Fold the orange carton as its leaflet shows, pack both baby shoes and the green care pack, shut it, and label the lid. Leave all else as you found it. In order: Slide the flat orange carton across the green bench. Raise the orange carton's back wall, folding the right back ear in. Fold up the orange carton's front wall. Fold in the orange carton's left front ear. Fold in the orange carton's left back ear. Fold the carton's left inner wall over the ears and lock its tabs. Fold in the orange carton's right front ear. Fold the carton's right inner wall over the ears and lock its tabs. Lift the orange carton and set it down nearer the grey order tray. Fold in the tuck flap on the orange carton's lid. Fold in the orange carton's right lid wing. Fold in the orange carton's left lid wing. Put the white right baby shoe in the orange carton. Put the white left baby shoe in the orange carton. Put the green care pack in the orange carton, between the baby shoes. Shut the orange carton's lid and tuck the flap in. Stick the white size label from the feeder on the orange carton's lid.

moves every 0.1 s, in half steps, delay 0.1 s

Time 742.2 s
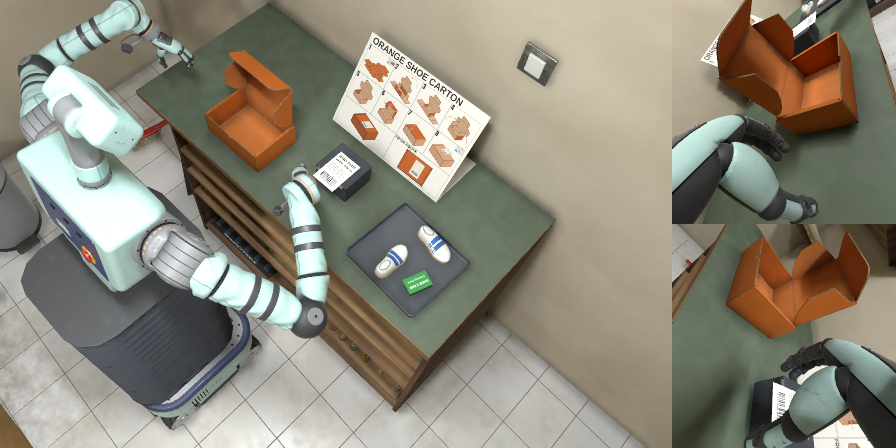C561 R502839458526595517469492595071t512497605i518581606m503581605e499815359 L400831558500600501400500507052t513493604i518428605m503428605e317807528

R592508422503472486500e483472429
R593516426503472486500e480486448
R595522430503474484500e482498467
R595528434503474484500e487508485
R595532434501474486500e492516499
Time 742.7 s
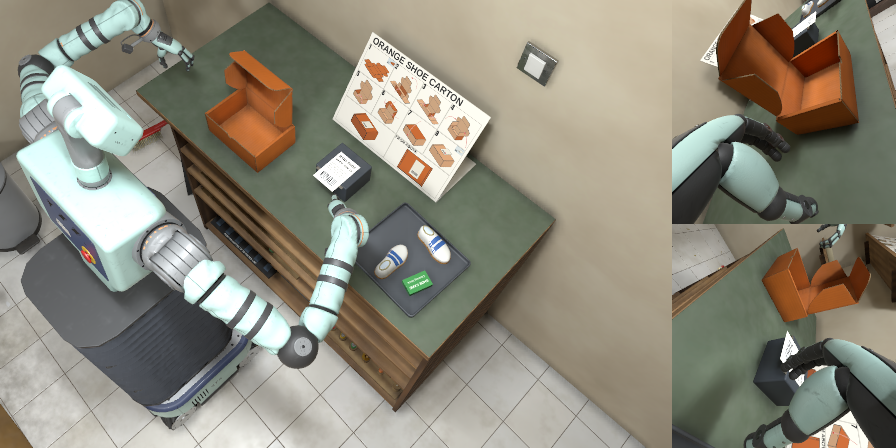C561 R525842441532591527447493585071t512497605i518581606m503581605e495811346 L400831558500600500400500506052t513493604i518428605m503428605e317807528

R595532436501476486500
R591530438503476486500
R584528442501476486500
R565522454501482488500
R542514469499488492500
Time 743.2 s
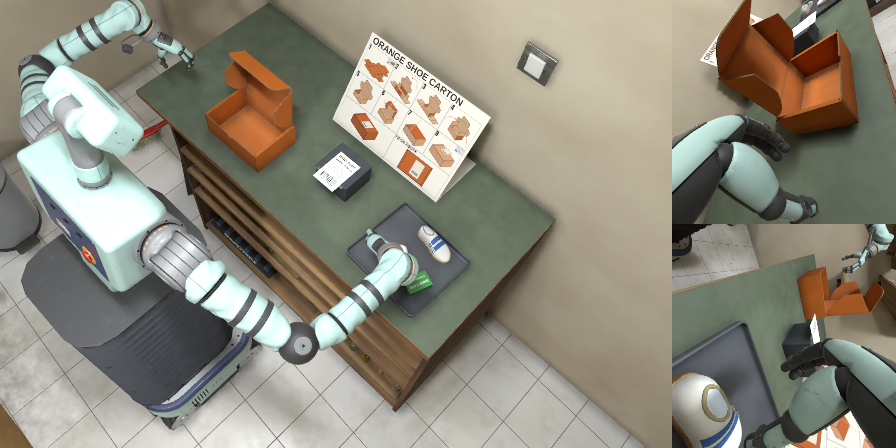C561 R550851424535586538429498570071t512497605i518581606m503581605e495814349 L401831558500600500400500506052t513493604i518428605m503428605e317807528

R521508483498492496500
hold
hold
hold
hold
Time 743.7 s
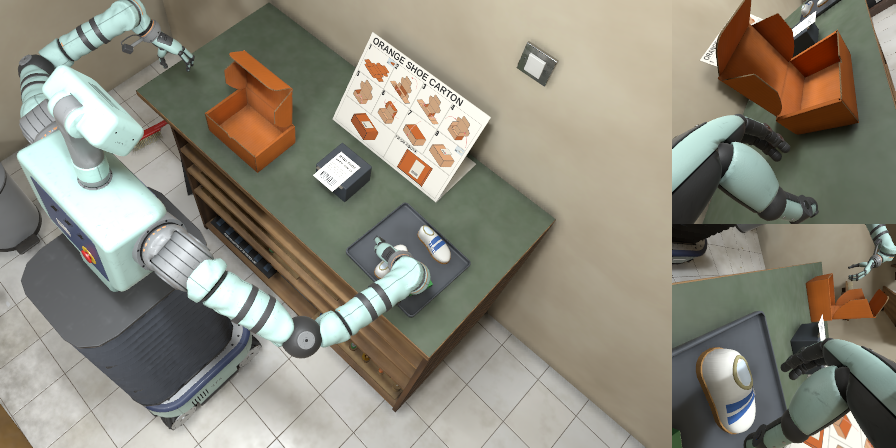C561 R555852421535585540426500567071t512497605i518581606m503581605e497814352 L400831558500600500400500506052t513493604i518428605m503428605e317807528

hold
L496498498
R498496498
L496498498
hold
hold
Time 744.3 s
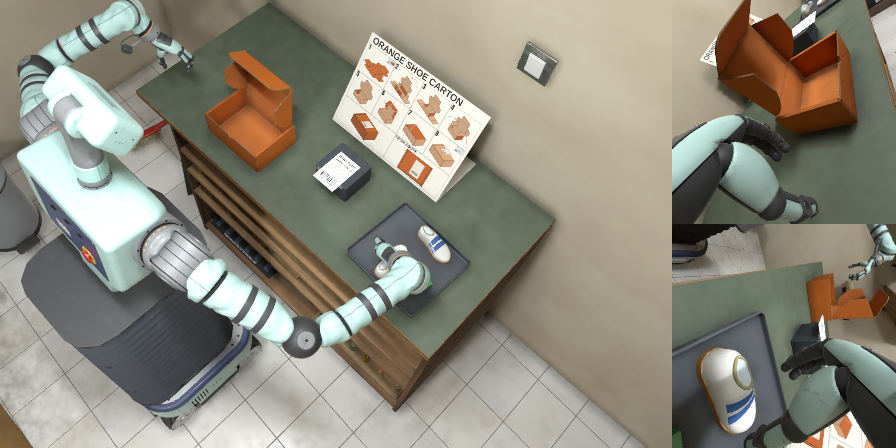C561 R555852421535585540426500567071t512497605i518581606m503581605e497814352 L400831558500600500400500506052t513493604i518428605m503428605e316807528

R498528500500502500500t500501500i500499500m500498500
R500558502t500504500i500496500m500495500
R500558500
R500540500t500504500i500496500m500496500
R498524500t500501500i500499500m500499500
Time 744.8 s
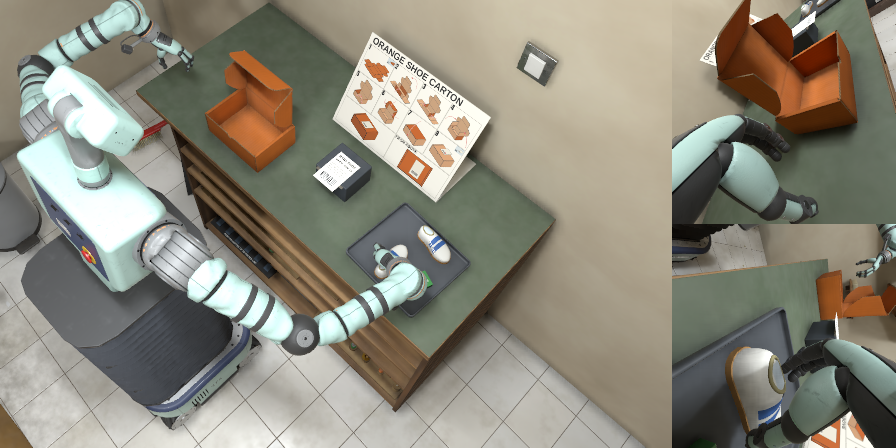C561 R555863421535585539426499568063t512501605i517577606m503577605e496818355 L400831558500600500400500506052t513493604i518428605m503428605e316807528

R496512500t500509500i500494500m500497500
R498502498t501500500i501500500m500499500
R498498498t500507500i500496500m500497500
Rt500497500i500502500m500501500
hold
Rt500500499i500498500m500497500
Rm500495500
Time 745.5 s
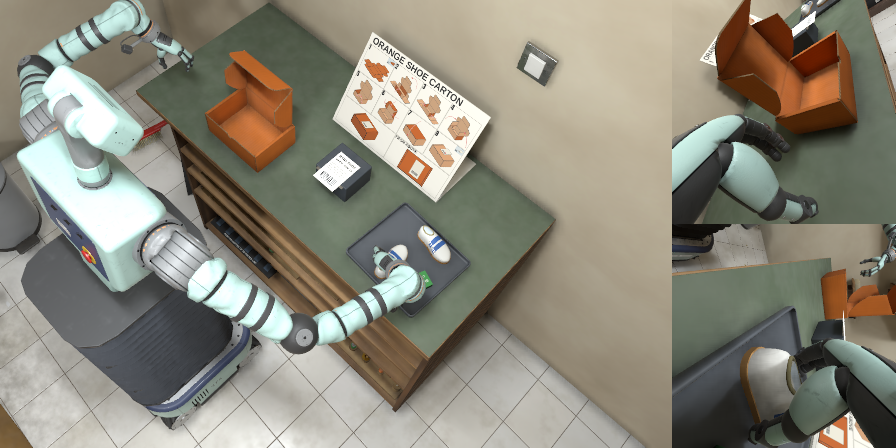C561 R555866422536585539426500568058t513504605i518574606m503575605e495820356 L400831558500600500400500506052t513493604i518428605m503428605e316807528

Rt500503500
Rt500505500i500496500m500495500
Rt500506500i500496500m500495500
Ri500496500m500495500
Rt500505500i500496500m500495500
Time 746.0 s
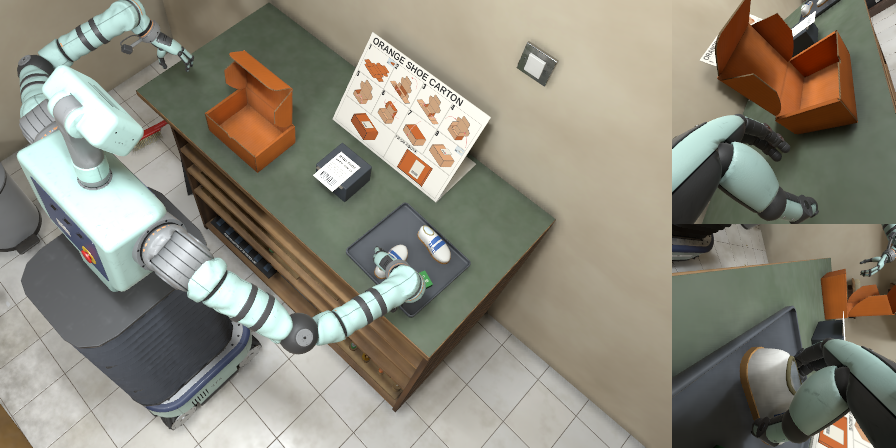C561 R555866422536585539426500568045t513510604i518569606m503567605e495820356 L400831558500600500400500506052t513493604i518428605m503428605e316807528

Rt500504500i500495500m500495500
Rt500504500i500495500m500497500
Rt500499500i500494500m500500499
Rt500504499i500497499m500498499
Rt501514498i500492498m500495499
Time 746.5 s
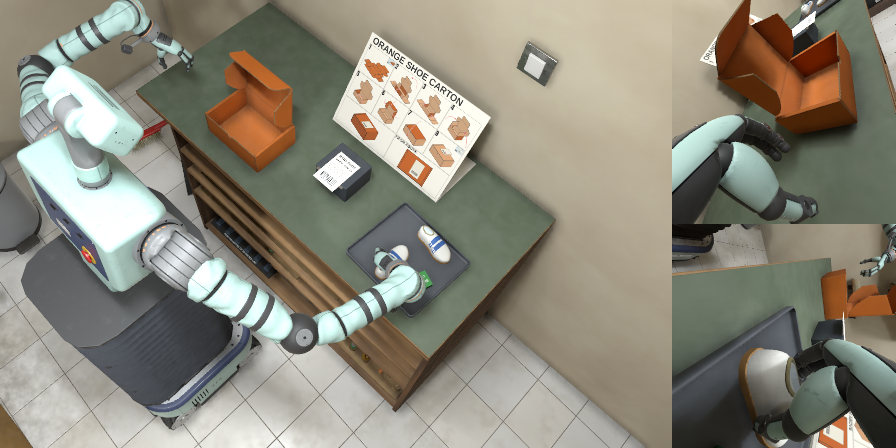C561 R555866422536585539426500568040t513511604i518563606m503564605e495820356 L400831558500600500400500506052t513493604i518428605m503428605e316807528

Rt502524495i500487497m500492498
Rt502526494i499485497m500491498
Ri499484497m501491498
R498492500i499484496m501490498
R500482500
R500460498
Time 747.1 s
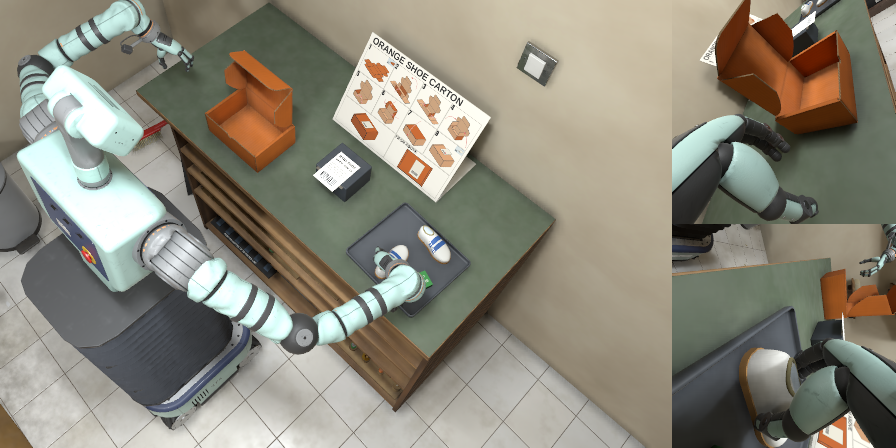C561 R555865422536585539426500568036t513514604i517562605m504563605e495820356 L400831558500600500400500506052t513493604i518428605m503428605e316807528

R498440498
R496426500
R498424500
R498452498500500500500
R498482498
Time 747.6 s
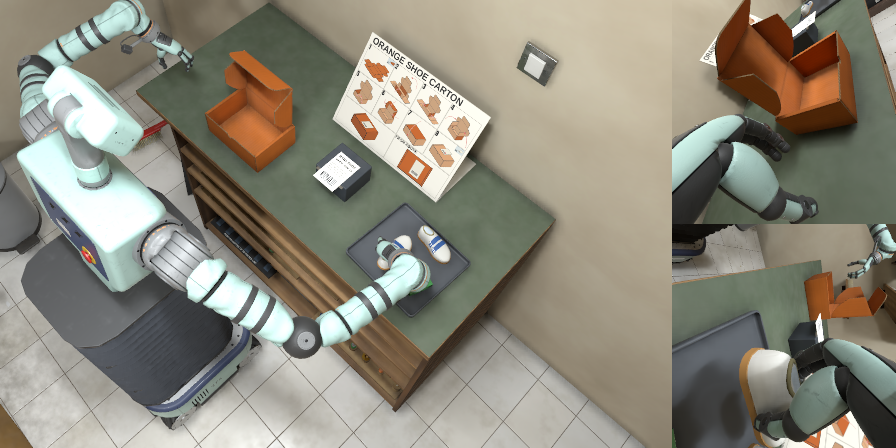C561 R555849421536585539427500568036t513514604i517562605m504562605e497812352 L400831558500600500400500506052t513493604i518428605m503428605e316807528

hold
hold
R456486527502500500500
R412476556502502502500
R395472563502502502500
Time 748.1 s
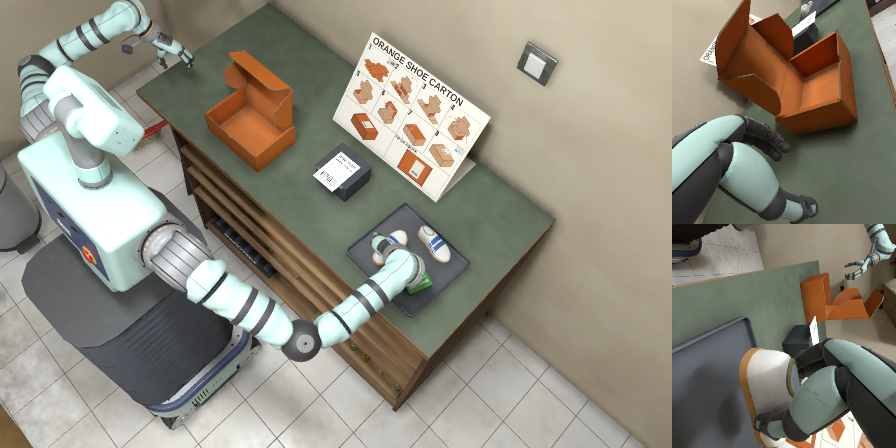C561 R546846428536585539427500569036t513514604i517562605m504562605e495813348 L400831558500600500400500506052t513493604i518428605m503428605e316807528

R393472565504502502500
R393474565504502504500
R395476565504502504500
R397476565
R397478567504500502500
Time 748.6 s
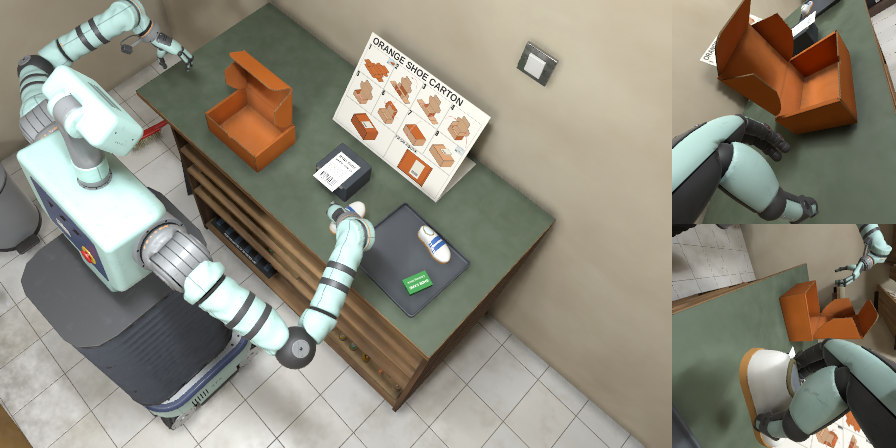C561 R521841444536585539429497570036t513514604i517562605m504562605e494814346 L400831558500600500400500506052t513493604i518428605m503428605e316807528

R399486573504500504500
R400492577504502504500
R404496580e507540575
R404498580504500502500e500548586
R404498580504500502500e495546594
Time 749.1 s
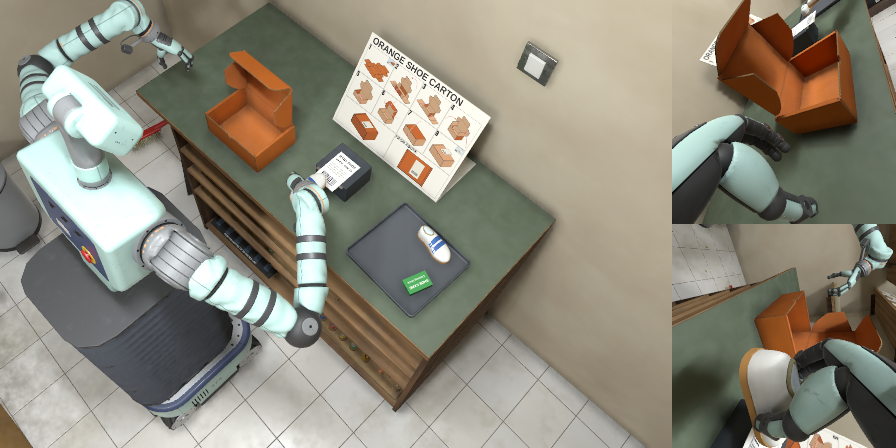C561 R492839467534585541430494571036t513514604i517562605m504562605e497822364 L400831558500600500400500506052t513493604i518428605m503428605e316807528

R402496579504502502500e489542601
R404496582e480538609
R408496584502500502500e472534612
R410496586502500502500
R410496586
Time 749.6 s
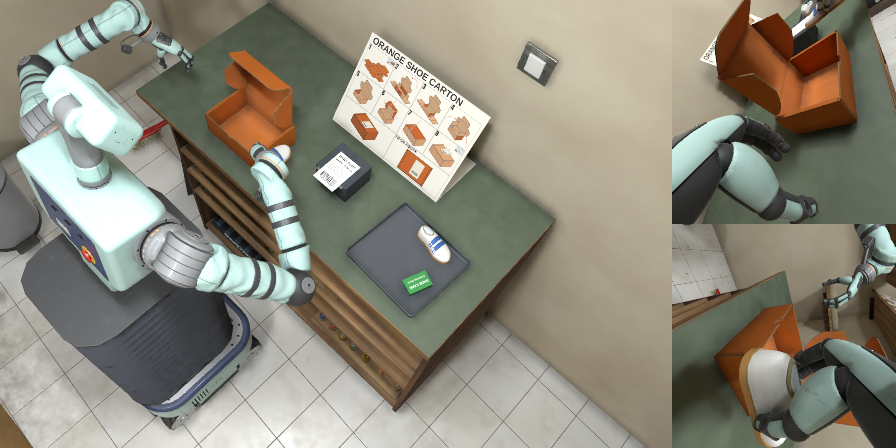C561 R467839490533585541431492572036t513514604i517562605m504562605e491831394 L400831558500600500400500506052t513493604i518428605m503428605e316807528

R410496586502502500500
R410496586e441510602
R410496586504500502500e435504598
R414496582e450484591
R439496570e481462575
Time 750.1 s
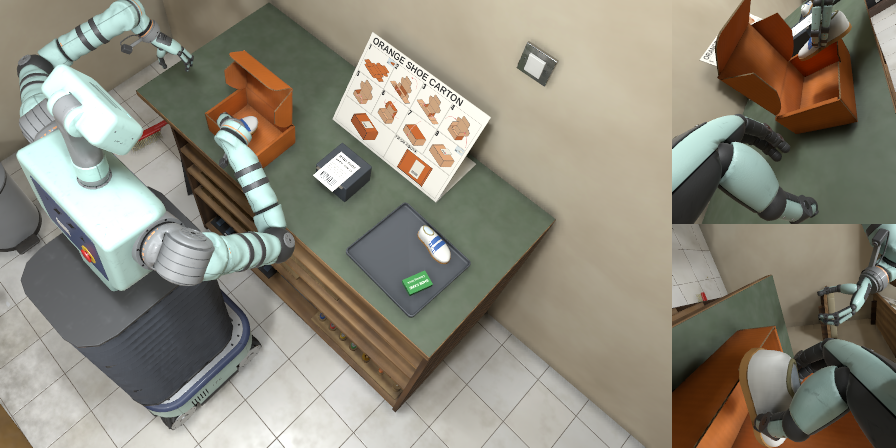C561 R443839514533585542432490573036t513514604i517562605m504562605e477831421 L400831558500600500400500506052t513493604i518428605m503428605e316807528

R470498560e502450558
R504502560e515442547
R530506564502500500500e515442539
R534516555e504464526
R525530538
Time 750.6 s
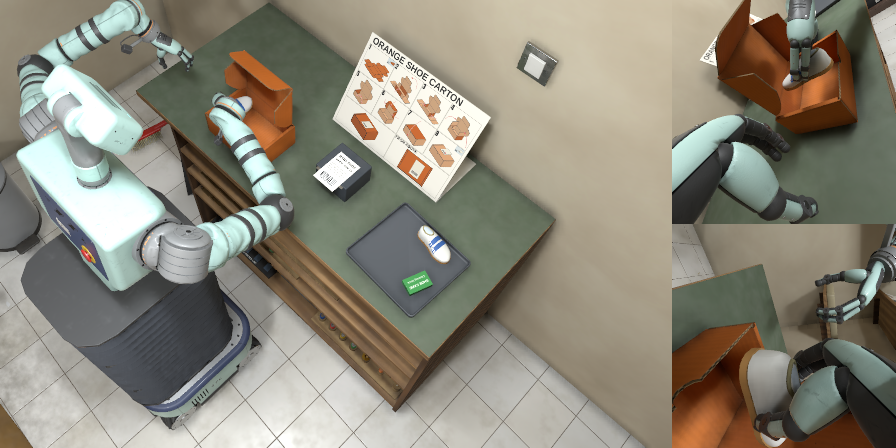C561 R444842532533585542432490573036t513514604i517562605m504562605e479818433 L400831558500600500400500506052t513493604i518428605m503428605e316807528

R508558523
R497582514
R491580507
R494564504
R496546502
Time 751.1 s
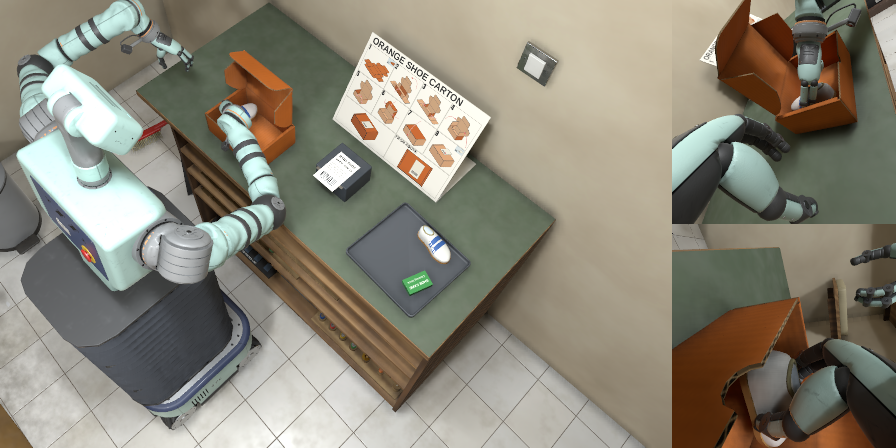C561 R444859536533584542432490573036t513514604i517562605m504562605e474823434 L400831558500600500400500506052t513493604i518428605m503428605e316807528

R498530498t501526494i500486497m500491497
R500514496
hold
hold
hold
hold
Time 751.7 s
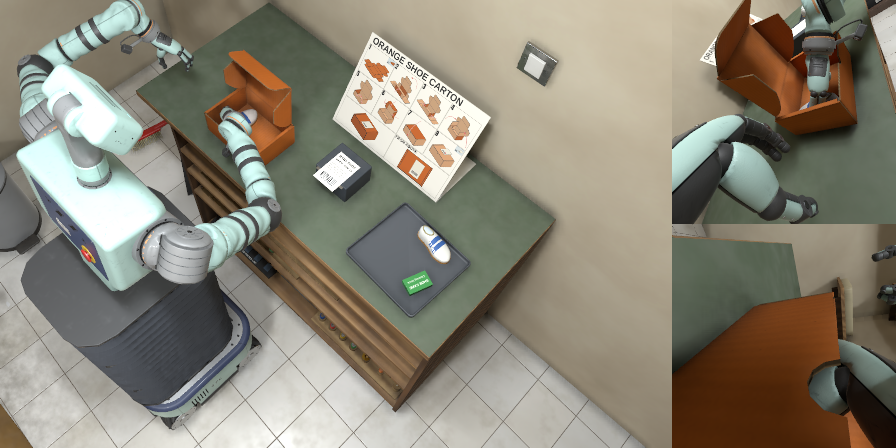C561 R444865536533584543432490573036t513514605i518562605m503563605e471825433 L400831558500600500400500506052t513493604i518428605m503428605e316807528

hold
R502496496
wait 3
R498498498t500513498i500492499m500495499
Rt500500499i500499500m500499500
R500496496t500499500i500501500m500501500
R503486492t500499500i500502500m500502500
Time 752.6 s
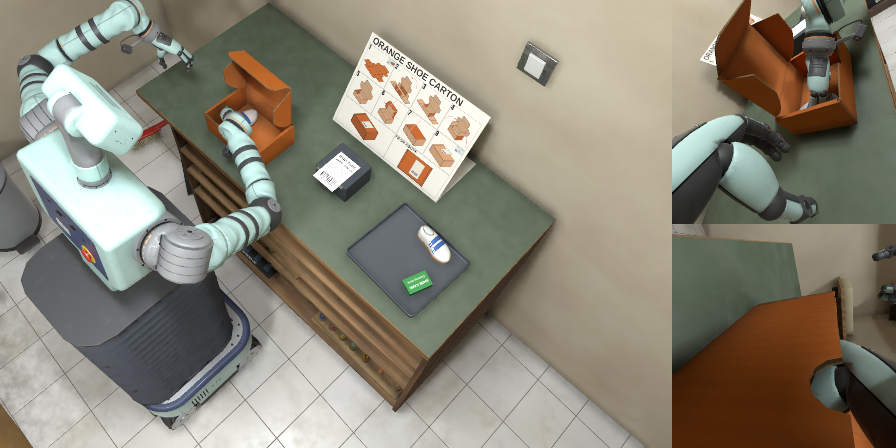C561 R444865536533584543432490573038t513512604i518563606m503563606e471825433 L400831558500600500400500506052t513493604i518428605m503428605e316807528

R501444484t500499500i500503500m500503500
R500406474t500498500i500503500m500503500
R494406468t500493500i500508500m500508500
R485422463t500489500i500512500m500512500
R477442452500502500500t500488500i500513500m500513500
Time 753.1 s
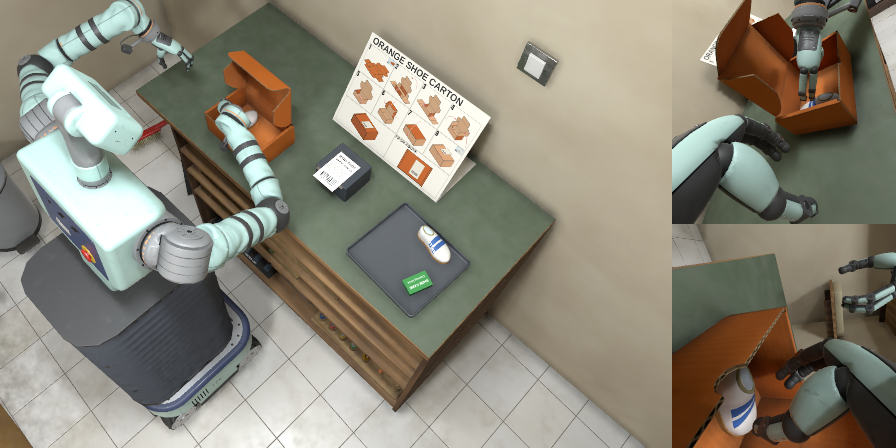C561 R444850532533584543432490573046t513509605i518567606m503568606e477823431 L400831558500600500400500506052t513493604i518428605m503428605e316807528

R476456442
R492470439498506500500
R516480437498512500500t500499500
R543488429498520500500 L500496496500500500500
R568494421498526500500
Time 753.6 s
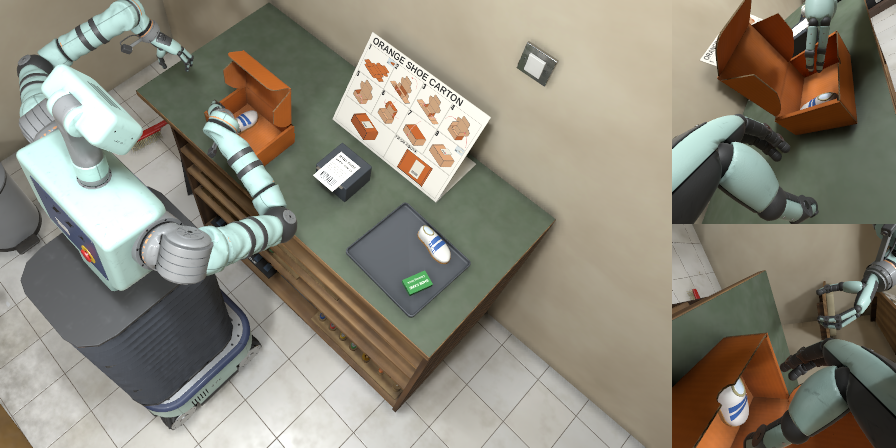C561 R441840517535584541436490576070t513497605i518580606m503580606e482825425 L400831558500600500400500506052t513493604i518428605m503428605e316807528

R578496417498530500500
R582496416496532500500
R582496416496530500500 L500496498
R582496416496530500500
R582496416496532500500
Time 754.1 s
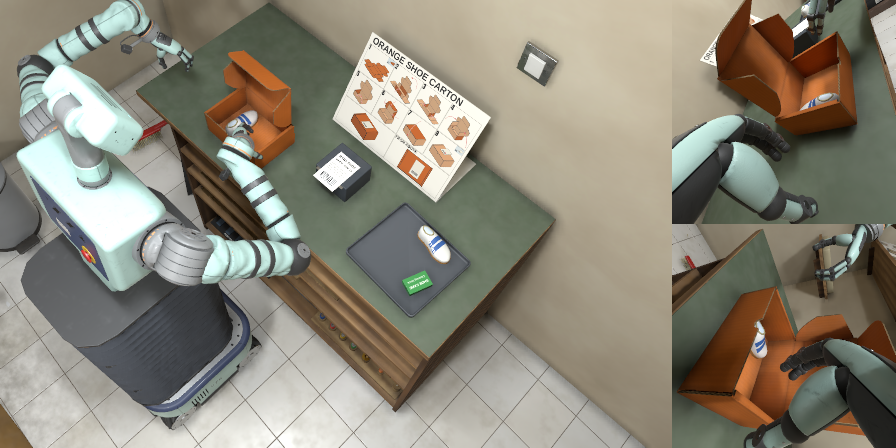C561 R464839493545585528460491591070t513498605i518580606m503580606e492829400 L400831558500600500400500506052t513493604i518428605m503428605e316807528

R584498418496534500500
R586498420496538500500
R588496420496542500500
R590496422496544500500
R590498424496544498500
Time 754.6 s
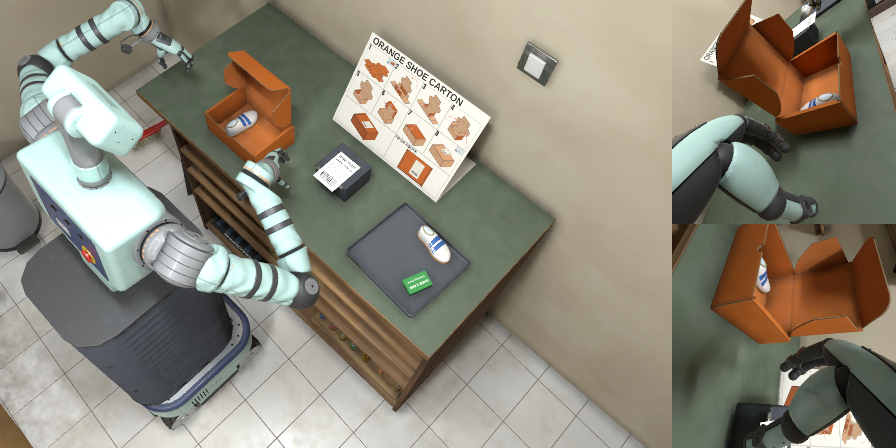C561 R487839470550586509494494600070t513498605i518580606m503580606e496827379 L400831558500600500400500506052t513493604i518428605m503428605e316807528

R590498424496546498500
R591496426496546500500
R597500435496542500500
R602506445496538500500
R609514461496534500500
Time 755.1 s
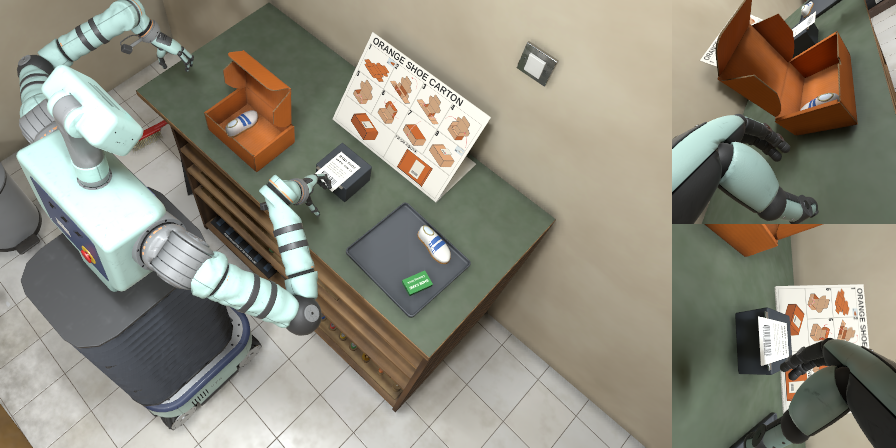C561 R513839451549586486533497594070t513498605i518580606m503580606e497822365 L400831558500600500400500506052t513493604i518428605m503428605e316807528

R614518474498530498500
R616518480498528498500
R616518480498526498500
R616518480498526498500
R616518480498526498500
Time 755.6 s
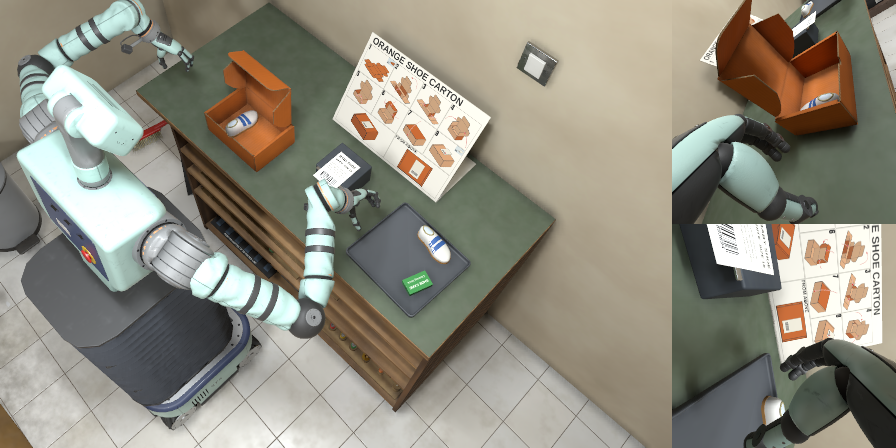C561 R544845444543586471557499582070t513498605i518580606m503580606e500819366 L400831558500600500400500506052t513493604i518428605m503428605e316807528

R616518480498526498500
R614518480500526498500
R610516482500526498500
R601514483498524498500
R583512484498518498500
